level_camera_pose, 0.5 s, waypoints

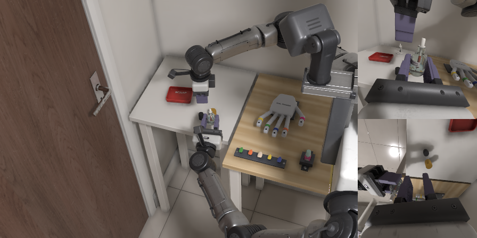R -44 1192 1141, 0 100 0, 7 0 100, 26. L -19 1238 1071, 21 -21 96, 98 0 -22, 31. Base. Camera 2131, -8 75 66, 99 11 0
R489798535500600500507500600026 L495809518521479596598500478031 B500500500

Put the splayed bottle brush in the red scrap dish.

R495791518500600500507500600026 L495809518521479596598500478000
